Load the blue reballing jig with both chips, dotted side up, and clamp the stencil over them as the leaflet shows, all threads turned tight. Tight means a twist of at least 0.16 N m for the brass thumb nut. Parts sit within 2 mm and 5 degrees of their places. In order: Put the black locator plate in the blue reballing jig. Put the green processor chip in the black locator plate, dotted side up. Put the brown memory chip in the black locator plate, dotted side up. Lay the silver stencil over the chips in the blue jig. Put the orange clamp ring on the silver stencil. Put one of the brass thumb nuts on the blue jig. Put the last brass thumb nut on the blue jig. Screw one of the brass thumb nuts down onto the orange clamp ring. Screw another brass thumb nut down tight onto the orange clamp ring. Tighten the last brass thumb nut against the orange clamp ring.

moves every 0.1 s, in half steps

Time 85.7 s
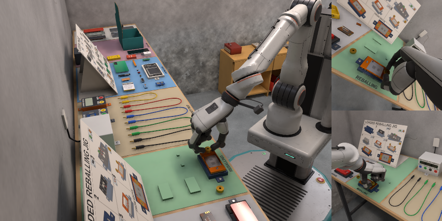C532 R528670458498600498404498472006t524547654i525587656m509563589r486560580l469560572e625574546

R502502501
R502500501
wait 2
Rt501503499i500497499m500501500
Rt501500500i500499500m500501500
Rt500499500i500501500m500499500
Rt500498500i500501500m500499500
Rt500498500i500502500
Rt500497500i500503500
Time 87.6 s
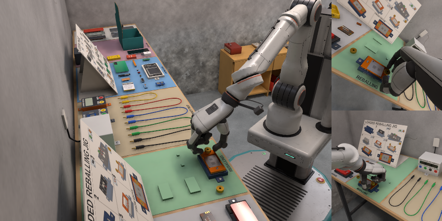C532 R528671458498600498404498472017t524539654i524594656m509561605r486557593l470555584e625574546

Rr500500502
Rl500501501
hold
R499498502
R500486500
R502470496
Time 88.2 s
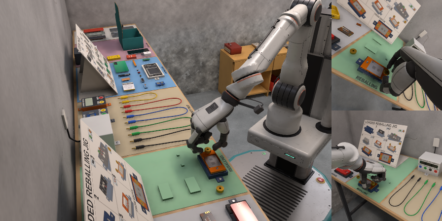C532 R528669458498600498404498472017t524539654i524594656m509561605r486557594l470556585e626574546

R504466475
R506478439
R509492412502500501500
R511498399501500503500
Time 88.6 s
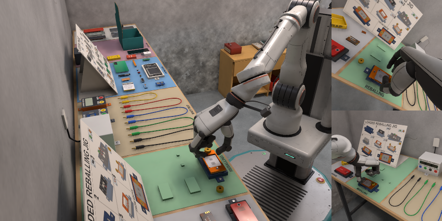C532 R530665444497600499404497472017t524539654i524594656m509561605r486557594l470556585e622574541

R512504402
R510514414
R508524436
R506532460
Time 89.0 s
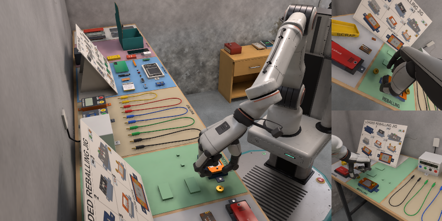C532 R532669426497600500404497472017t524539654i524594656m509561605r486557594l470556585e615576528

R502528483
R501518494
R501508498
hold
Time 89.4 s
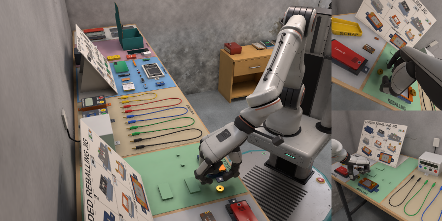C532 R532673424497600499404497472017t524539654i524594656m509561605r486557594l470556585e613577525

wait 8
R499498502
hold
hold
hold
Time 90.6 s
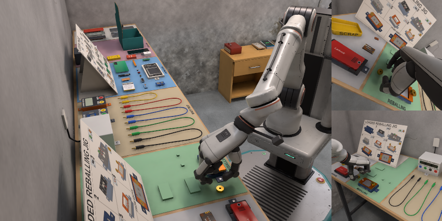C532 R532673424497600499404497472017t524539654i524594656m509561605r486557594l470556585e613577525

R505500487
R510504473
R507514479
R503522490
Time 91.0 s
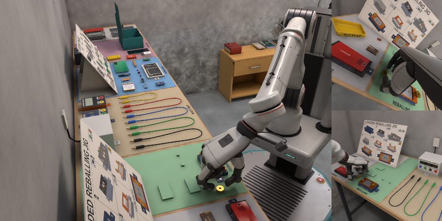C532 R533675420497600499404497472017t524539654i524594656m509561605r486557594l470556585e612578521

R501522498
R501514503
R500504504
hold
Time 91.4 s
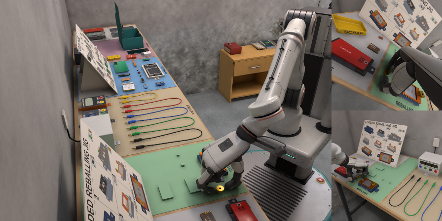C532 R533678420497600499404497472017t524539654i524594656m509561605r486557594l470556585e612579520

hold
Rt500502501i500497500
Rt500508500i501492500
Rt500511500i501488500
Rt500510500i501495500
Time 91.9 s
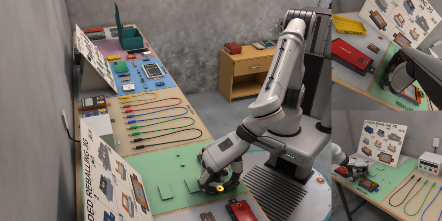C532 R533678420497600499404497472007t524546655i525587658m509561605r486557594l470556585e612578520

Rt500496500i500499499
R502500501t501497498i501497497m500501499r500500498l500500499
Rt501501497i501493496m500500495r500500496l501500496
Rt501505497r500500496
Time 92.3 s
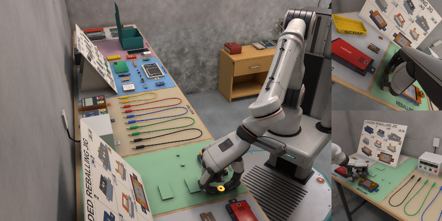C532 R533678420497600499404497472008t524544654i525585655m509562602r486557591l470556582e612579520

Rm500500495r500500496l501501496
Rt501508498i501494499m500500495r500500496l501501496
Rr500500496
Rm500500496r500501496l500501497
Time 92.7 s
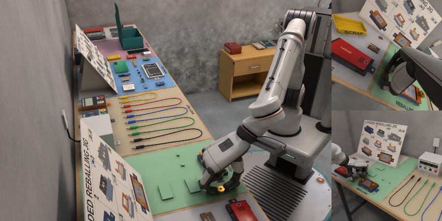C532 R533678420497600499404497472006t525546654i525585656m509562596r486557586l470557578e612579520

Ri501493497m500500496r500501496l500501497
Rm500500496r499501496l500501497
Rm500500496r499501496l500501497
hold
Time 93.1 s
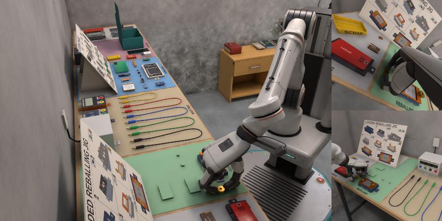C532 R533678420497600499404497472007t525545654i525585656m509562591r486558581l469558574e612579520

R499494502m500502498r500502498l500501498
R499488502
R501472503
R502458505t500507498m500501499r499502499
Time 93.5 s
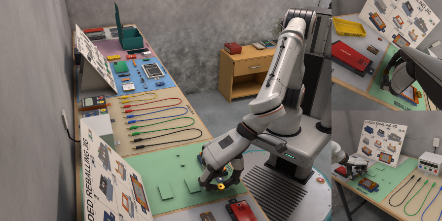C532 R533674420497600498404496472007t525545654i525585656m509564590r486560580l469559572e612578521

R500446516
R500446534
R500462559
R501486573
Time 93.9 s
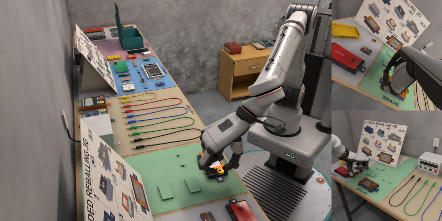C532 R533666429497600498404496472008t524546654i525585656m509564589r485561579l469559572e616576529

R500506566
R499516547
R499516527502500501500
R501510514
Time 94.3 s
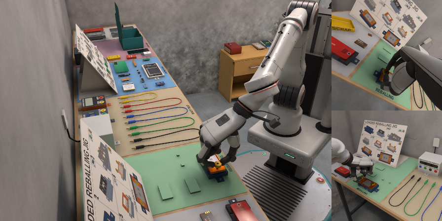C532 R533668438496600498404496472008t524546654i525585656m509564589r485561579l469559572e619574536

R502504505
R501502503
hold
hold
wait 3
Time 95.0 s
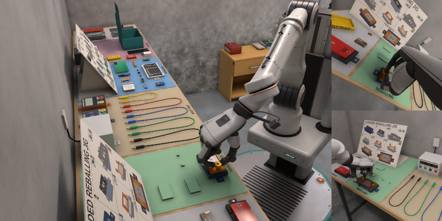C532 R533669438496600499404496472008t524546654i525585656m509564589r485561579l469559572e619574536

R498500504496500495500
R497502505492500493500
R498502504
R499502502
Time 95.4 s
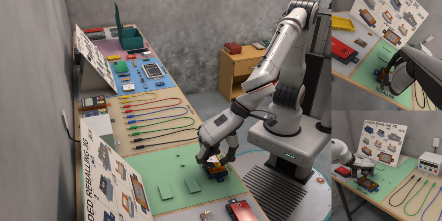C532 R533670438499600495404498472008t524546654i525585656m509564589r485561579l469559572e619574537

hold
R501502503
R501502503
hold
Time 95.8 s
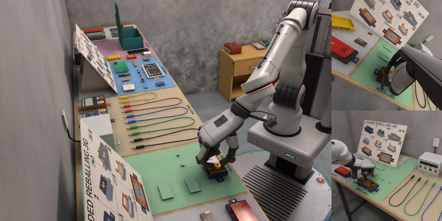C532 R533670438499600495404498472008t524545654i525585656m509564589r485561579l469559572e619574537

R500500500
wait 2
Rt501505498i501495498
Rt500502499i500498499
Rt500499500i500501500
Rt500499500i500501500
Rt500498500i500502500
Rt500498500i500502500
Rt500494500i499507500m500499502r500499502l500499502
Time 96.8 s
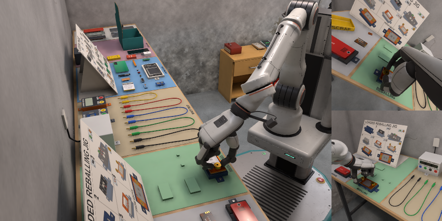C532 R533670438499600495404498472012t524543654i525587656m509564589r485561579l469559572e619574536

Ri499507500m500499508r500500505
Rt500498500m500499508r500498505l501497507
Rm500500509r500497509l501499504
Rm500499508l502497505
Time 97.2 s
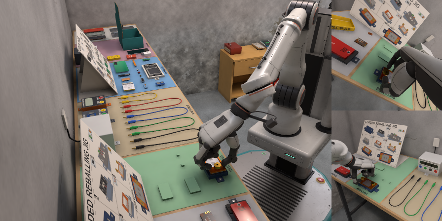C532 R533671438499600495404498472018t524539654i524594657m509563599r486558588l469557578e619574536

Rm500499507r500501505l501498504
Rr500500503l501498504
Rr500500503
Rl501501502
hold
Rl500501502
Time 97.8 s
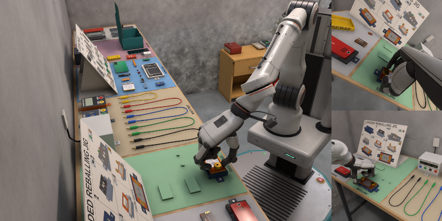C532 R533671438499600495404498472018t524539654i524594657m509562605r486558594l470555584e619574536

Rt500497500i500503500m499500501
Rt499492502i499508502
R501498503t496487511i497513512
Rt497487518i498512519
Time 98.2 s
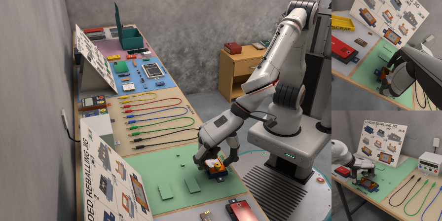C532 R533670438499600495404498472034t521529662i522606665m508562605r486558594l469555585e619574537

R499496502501500498500t501487518i499507515
R500492500504500497500t502493511
R500488500508500498500t501497504i500504503
R500482500t501498501
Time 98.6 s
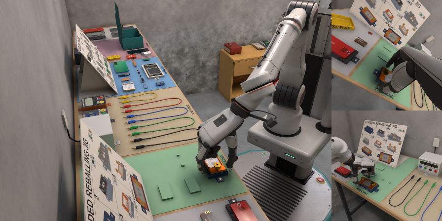C532 R533669438501600499404500472047t522519677i522613677m508562606r486558594l469555585e618575535

R500480500t502500500
R501478503t500499500
R501480503t498500500
R502486501
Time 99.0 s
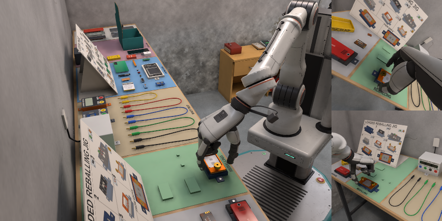C532 R533665438500600499404500472048t522518677i522614678m508562606r486558594l469555585e619574536

R504492500
R507496499
R510496499
R513498498
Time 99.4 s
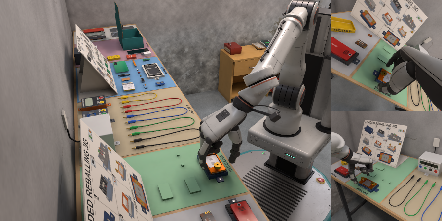C532 R535664438500600499404500472049t522518677i522614678m508562606r486558594l469555585e619574537

R515498497
R515500497
R515500497
R512502499
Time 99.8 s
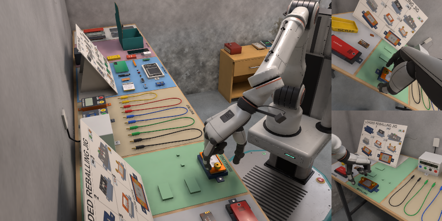C532 R538664437500600499404500472049t522518677i522614678m508562606r486558594l469555585e620574537

R508504498
R507504495
R511504497
R522502510
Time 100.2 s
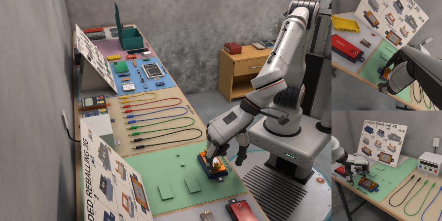C532 R540665436500600500404500472049t522518677i522614678m508562606r486558594l469555585e620574537

R530500525
R520496534
R509498537i499494500
R509500539i499488500
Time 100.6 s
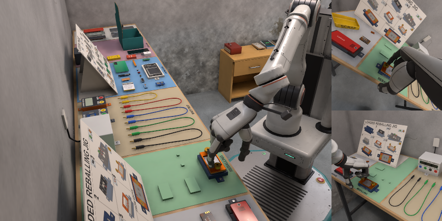C532 R543665443500600499404500472054t521518677i521625678m508562606r486558594l469555585e624574543

R517500536i500484500
R533500518i501484500
R543498501i501490500
R516498484i500501500
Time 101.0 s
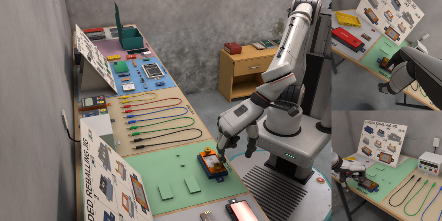C532 R550665445500600499404500472045t521518677i521608678m508562605r486558594l469555585e627574548

R482500474i500505500
R479502468
R490500467i500508501
R491500463i500515502
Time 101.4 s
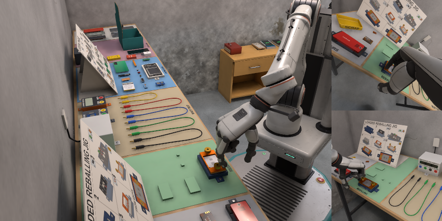C532 R548665440500600500404500472042t521519677i522602677m508562605r486558594l469555585e624574542

R481502467i500517501
R462502482i499519501
R454500505i499512500
R484498521i500499500
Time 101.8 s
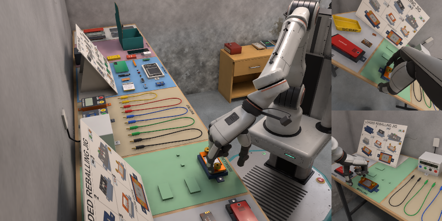C532 R540665436501600500404501472052t521519677i521622678m508562606r486558594l469555585e620574537

R518498530i500494500
R522498535i500493500
R509498534i499493500
R507500538i499487500
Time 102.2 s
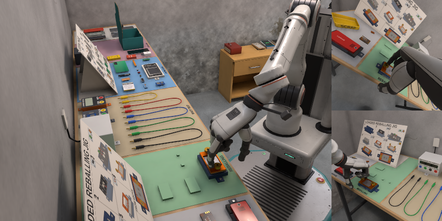C532 R543665443500600499404500472054t521518677i520625678m508562606r486558594l469555585e624574543

R513500534i500484500
R511500522i501485499
R505498507i501492499
Ri500502500
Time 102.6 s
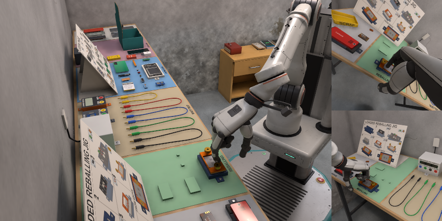C532 R545665446500600499404500472046t521518677i521609677m508562606r486558594l469555585e626574547

Ri500505501
R503498499
R522498498
R537500495i500501500
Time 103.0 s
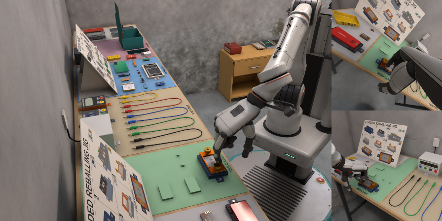C532 R548665446501600499404500472048t521519677i521613678m508562606r486558594l469555585e626574547

R515500485
R484500475
R480500469
R491500466i501507500
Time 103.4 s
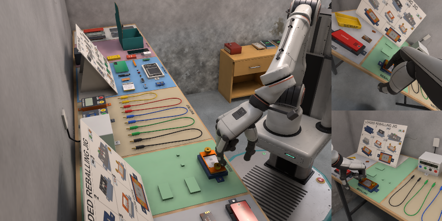C532 R548665441501600500404500473042t521518677i521602677m508562605r486558594l469555585e625574544

R489500462i500514501
R480502466i500517501
R462502482i499519501
R456500506i499512500
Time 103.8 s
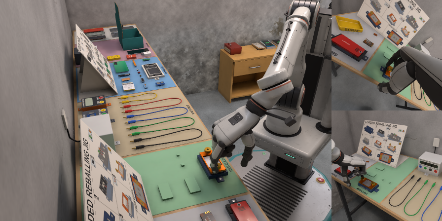C532 R542665435501600500404501472051t522518677i522620678m508562606r486558594l469555585e621574537

R484498521i500498500
R518498530i500494500
R520498534i500493500
R508500536
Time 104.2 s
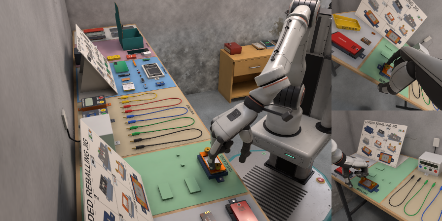C532 R543665441500600499404500471054t521518677i522625678m508562606r486558594l469555585e623574541

R509500539i499487500
R518500535i500484500
R535500519i501484500
R543498501i501490500
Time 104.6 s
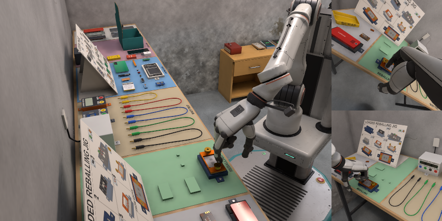C532 R548665446500600499404500472046t521518677i521609678m508562606r486558594l469555585e627574548

R515498485i500501500
R482500474i500505500
R480502469i500506500
R491500466
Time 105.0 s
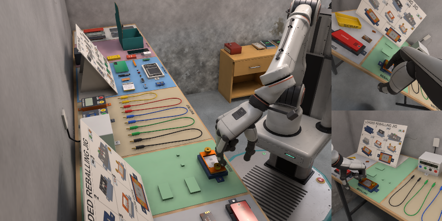C532 R548665441501600500404500473042t521519677i522602677m508562605r486558594l469555585e624574544

R491500463i500514501
R481502467i500517501
R463502484i499519501
R455500503i499512500
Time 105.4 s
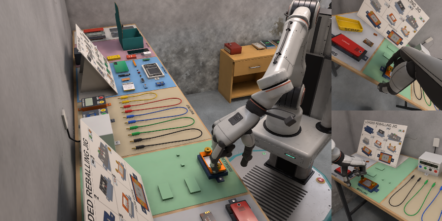C532 R542666435501600500404501472051t522518677i522620678m508562606r486558594l469555585e621574537

R485498519i500499500
R518496530i500494500
R520496534i500493500
R509500534
